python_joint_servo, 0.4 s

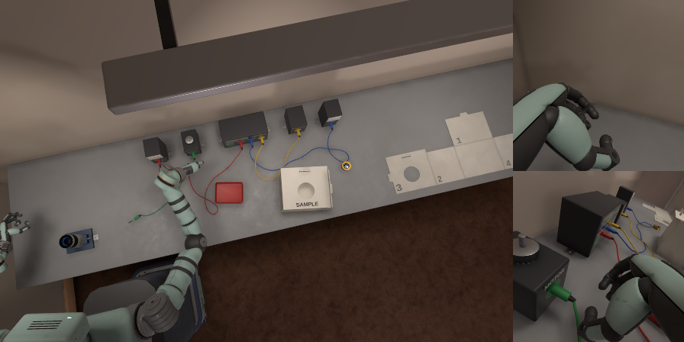R joints 47 33 -6 82 36 -122 143, 634 -409 75, 42 0 -91, 0 -100 0, 17, tips 14 19 90, 14 60 91, 6 37 62. L joints 37 88 -25 131 57 -58 140, 524 253 216, 45 -65 -62, -82 -57 0, 16, tips 14 -20 90, 14 -59 92, 6 -36 62. Torso joints 203. Base. Camera 265 -614 1510, 19 -4 -98, -22 -98 0
right.servo_j([0.822, 0.575, -0.104, 1.428, 0.634, -2.129, 2.490])
right.gripper.move(0.017)
right.move_thumb(0.014, 0.019, 0.090)
right.move_index(0.014, 0.060, 0.091)
right.move_middle(0.006, 0.037, 0.062)
left.servo_j([0.647, 1.536, -0.432, 2.294, 0.986, -1.013, 2.450])
left.gripper.move(0.016)
left.move_thumb(0.014, -0.020, 0.090)
left.move_index(0.014, -0.059, 0.092)
left.move_middle(0.006, -0.036, 0.062)
torso.move(0.203)
base.move(0.000, 0.000, 0.000)

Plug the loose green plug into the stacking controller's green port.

right.servo_j([0.688, 0.598, -0.073, 1.708, 0.752, -2.149, 2.357])
right.move_thumb(0.014, 0.019, 0.091)
right.move_index(0.013, 0.060, 0.091)
left.servo_j([0.649, 1.538, -0.432, 2.294, 0.990, -1.015, 2.450])
left.move_index(0.014, -0.060, 0.091)
